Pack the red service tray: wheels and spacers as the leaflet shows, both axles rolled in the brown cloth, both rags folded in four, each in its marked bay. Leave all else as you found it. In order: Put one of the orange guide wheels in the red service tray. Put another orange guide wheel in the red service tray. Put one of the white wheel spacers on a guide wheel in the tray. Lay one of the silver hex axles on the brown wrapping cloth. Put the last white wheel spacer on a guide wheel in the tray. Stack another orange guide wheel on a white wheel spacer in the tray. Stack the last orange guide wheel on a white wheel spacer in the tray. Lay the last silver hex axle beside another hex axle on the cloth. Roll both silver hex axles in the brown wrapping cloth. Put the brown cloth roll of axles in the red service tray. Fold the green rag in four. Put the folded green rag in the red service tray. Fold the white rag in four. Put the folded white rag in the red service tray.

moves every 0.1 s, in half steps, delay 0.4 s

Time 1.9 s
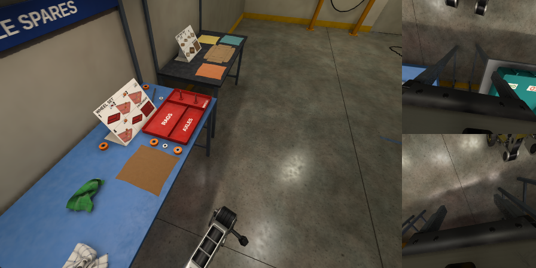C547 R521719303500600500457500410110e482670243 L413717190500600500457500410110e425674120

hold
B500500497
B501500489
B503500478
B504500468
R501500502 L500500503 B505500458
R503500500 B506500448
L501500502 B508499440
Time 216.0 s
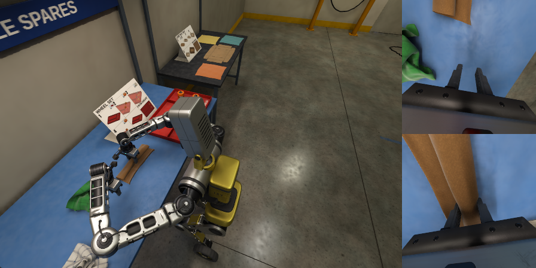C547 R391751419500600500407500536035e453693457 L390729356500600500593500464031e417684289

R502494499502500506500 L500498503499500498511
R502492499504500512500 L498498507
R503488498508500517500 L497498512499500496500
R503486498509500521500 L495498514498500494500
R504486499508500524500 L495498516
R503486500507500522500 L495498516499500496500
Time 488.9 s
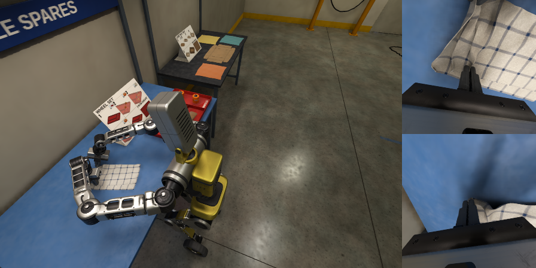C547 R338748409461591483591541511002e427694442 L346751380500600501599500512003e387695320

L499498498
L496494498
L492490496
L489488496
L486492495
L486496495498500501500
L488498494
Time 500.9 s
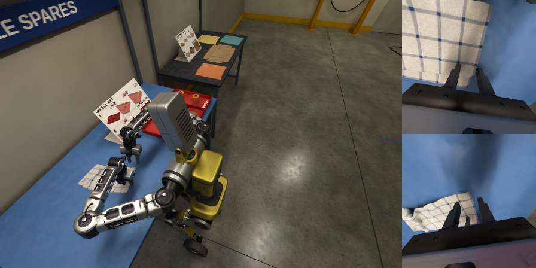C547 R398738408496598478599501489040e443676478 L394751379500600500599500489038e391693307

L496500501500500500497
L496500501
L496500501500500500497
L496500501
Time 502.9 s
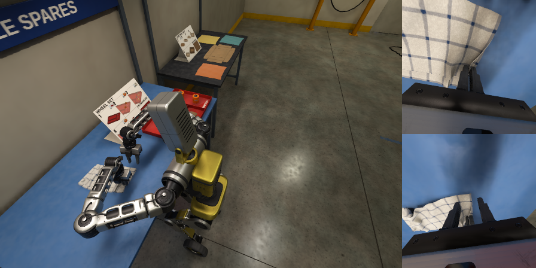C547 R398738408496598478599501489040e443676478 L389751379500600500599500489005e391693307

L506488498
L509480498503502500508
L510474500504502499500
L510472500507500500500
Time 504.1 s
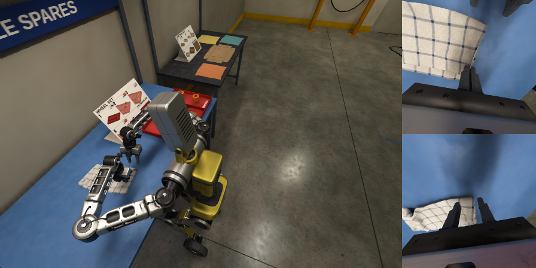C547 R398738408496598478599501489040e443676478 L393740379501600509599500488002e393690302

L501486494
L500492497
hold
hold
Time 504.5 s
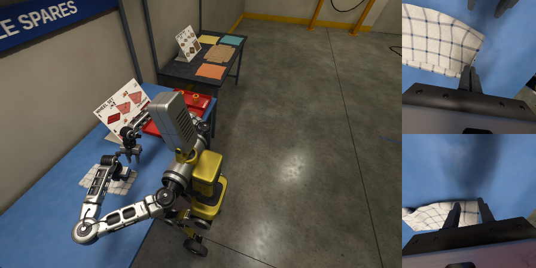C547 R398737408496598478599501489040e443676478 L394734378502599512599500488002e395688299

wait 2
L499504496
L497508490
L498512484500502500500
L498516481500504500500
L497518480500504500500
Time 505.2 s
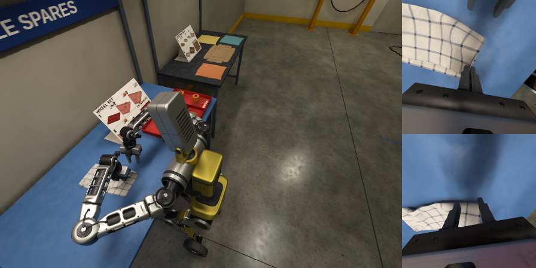C547 R398738408496598478599501489040e443676478 L394733377502599512599500488002e395687299

L495518481500504500500
L497518482498504501500
L498520484498504501500
L497522487
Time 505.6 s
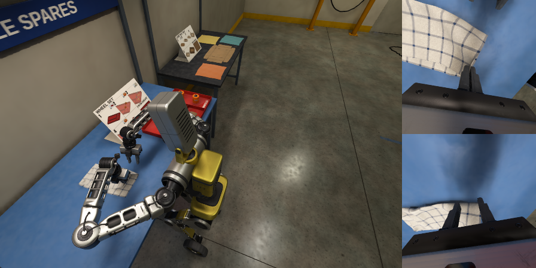C547 R398738408496598478599501489040e443676478 L394735375502599512599500487002e397689296

L496522488500504500500
L496522488
L497524487498504501500
L499526488490504503500
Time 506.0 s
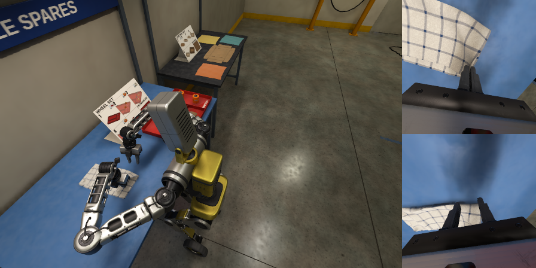C547 R398738408496598478599501489040e443676478 L393739370502599512599500484002e399691292

L498524491484504502500
L498518494484504502500
L499514496490504503500
hold
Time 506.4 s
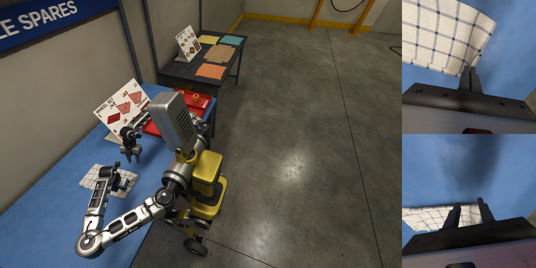C547 R398738408496598478599501489040e443676478 L392744367502599511598500481002e400693290

L500502500498500501500
hold
hold
hold
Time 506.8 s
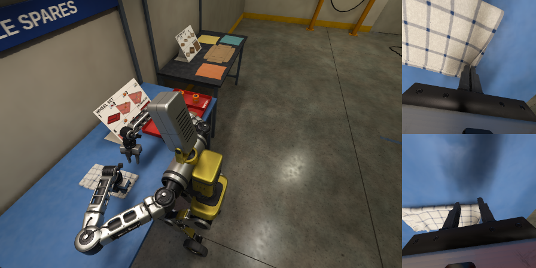C547 R398738408496598478599501489040e443676478 L392749366500600501598500478002e398694293

L499498498500502500540
L499498498500506500540
L499498498501508502540
L498500497501510502500
L496500498500512503500
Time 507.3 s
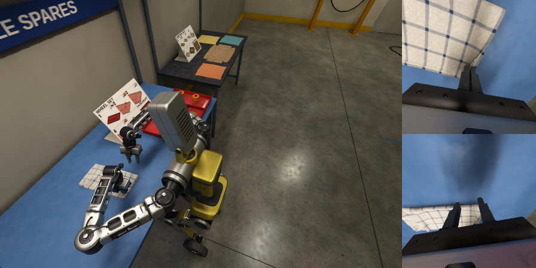C547 R398738408496598478599501489040e443676478 L392749366499600500598501478002e397694294

L496498498500512503500
L499498498501510502500
L499502498501508502500
L497506500
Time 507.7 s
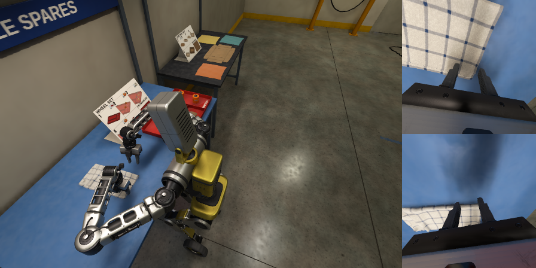C547 R398738408496598478599501489040e443676478 L392749365499600501596502473045e398694293

L497508500
L498508501
L498506501
hold
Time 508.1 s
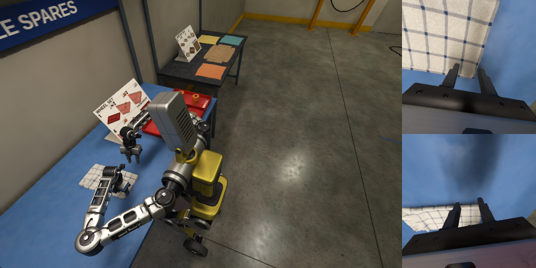C547 R398738407496598478599501489040e443676478 L391749365497600501594503465045e398694292

hold
hold
L500502500
L500506500
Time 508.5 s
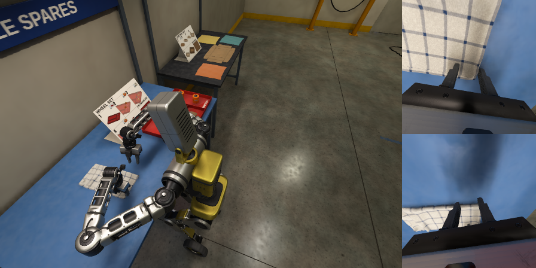C547 R398738408496598478599501489040e443676478 L391750365497600501594503465045e398695292

L500508500
L500504500
hold
L500504500
hold
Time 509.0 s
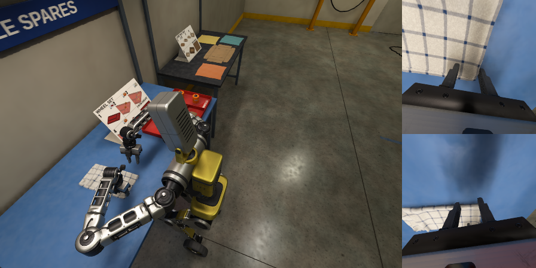C547 R398738408496598478599501489040e443676478 L391751365497600501594503465045e398695292

L500506500
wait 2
L497506500501500502490
L492504503
L492504503501500502497
L494504502
L497504500
hold
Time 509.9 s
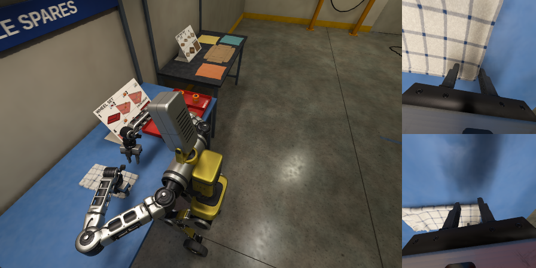C547 R398738408496598478599501489040e443676478 L390751365496600501594504465036e398695293

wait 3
L496504501500500500490
L491504502501500502500
L491504502
L496504501
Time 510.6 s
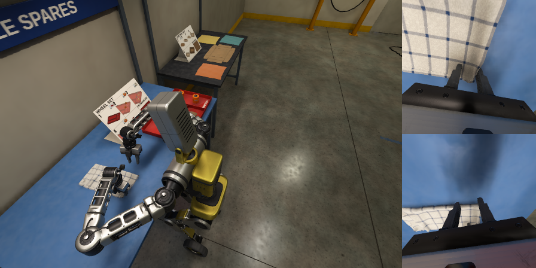C547 R398737408496598478599501489040e443676478 L389751366496600502593504465033e398695293

hold
hold
hold
hold
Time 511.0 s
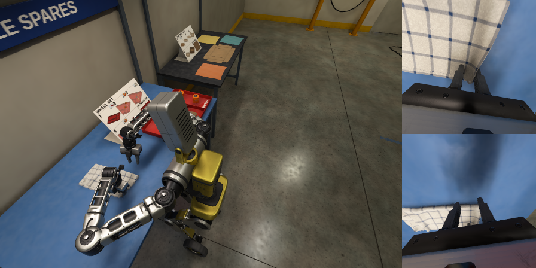C547 R398737408496598478599501489040e443676478 L388751366495600502593505465024e398695293

L496504501500500500490
L490504503501500502500
L491504505501500502497
L494504502
hold
L498504501500500500496
L500504500500500500509
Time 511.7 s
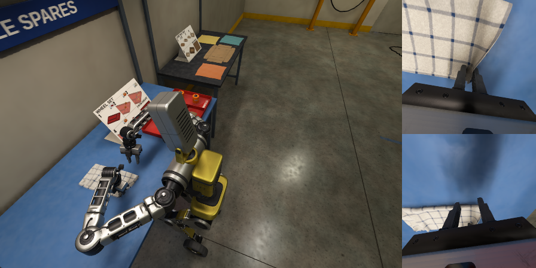C547 R398737408496598478599501489040e443676478 L387751366495600502593506465014e398695293

L500500500
hold
hold
hold
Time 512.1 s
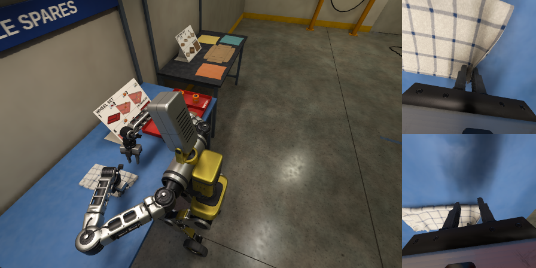C547 R398737408496598478599501489040e443676478 L386751367494600503593506465013e397695293

hold
L500502500500500500493
L497502500500500500493
L496504501501500502494
L496504501501500502494
L498504501500500500495
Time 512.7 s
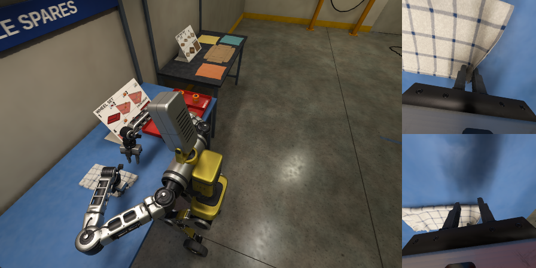C547 R398737408496598478599501489040e443676478 L386751367494600503593506465014e397695293

hold
L498504501
hold
hold
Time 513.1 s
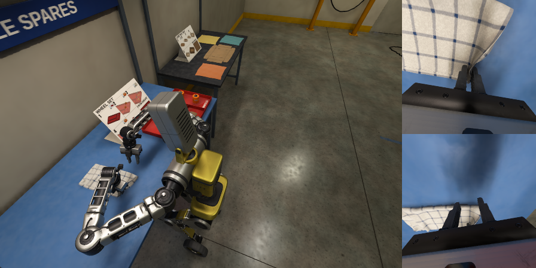C547 R398737408496598478599501489040e443676478 L386751367493600503593507465011e397695293

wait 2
R501502492503502500505 L500504500504500499500
R504504482506506501500 L500502500509500498500
R505506474507508500500 L502500499512502496500
R507508470509510498500 L502498499515502493500
R507508467510510500500 L502498499517502492500
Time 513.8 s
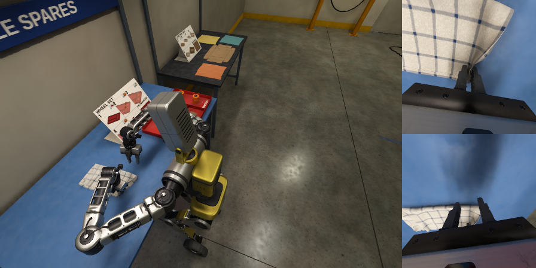C547 R398737408496598478599501489040e443676478 L386751367494600503593507465011e397695294

R507510467511510501500 L502496499516500495500
R506510468510510500500 L500494500516500495500
R506510468510510500500 L500494500516502495500
R506512468507508500500e490480455 L502494499516502495500
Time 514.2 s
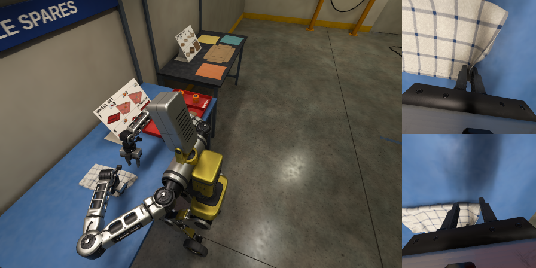C547 R400739402496599484599502483045e440674472 L386751367496599511593507464011e400696289

R505516471504504499500e496468452 L502494499516502495500
R501516479e499476463 L500494500514500495500
R500512487e499490478 L500496500509500495500
R500506493 L500498500504500499500
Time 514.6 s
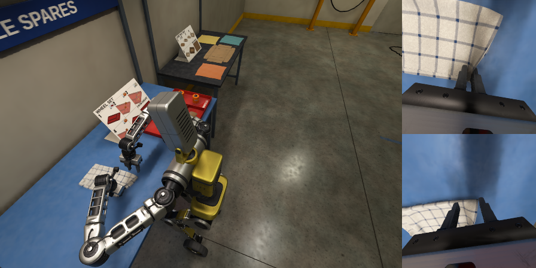C547 R401741395494600492597504476045e436671462 L386750367501597524593508465011e404697284

hold
R500502500
hold
hold
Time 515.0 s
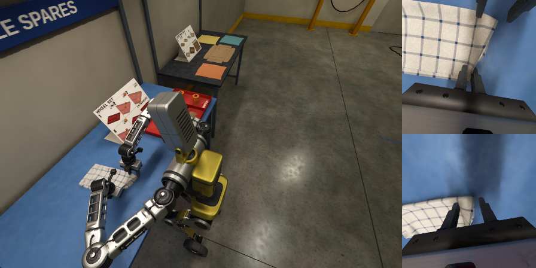C547 R401744390495600494597504474045e436667455 L386749367505594533593508465011e408698280

R499504498500498500500
R499508498500496500500
R498512497501494502500
R496516495501494502500
R498518497500496500500
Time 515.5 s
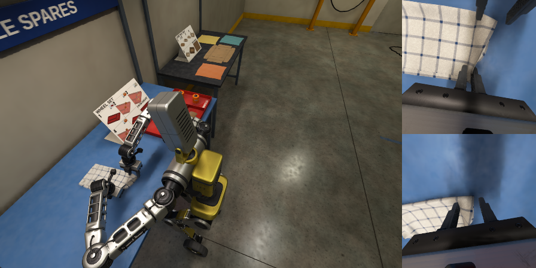C547 R401744390495600494597504474045e436667454 L386748367504594534593508465011e408698280

R497516500
R499514498
R500510500
R500506500
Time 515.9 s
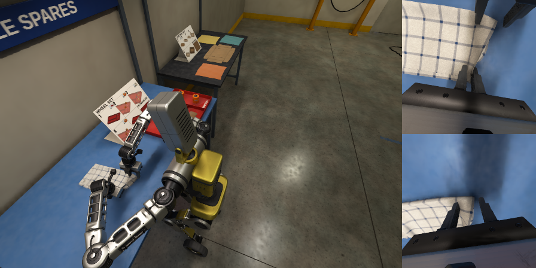C547 R401747389494600494597504478045e435668453 L386748367504594534593508465011e408698280

hold
hold
hold
R500502500
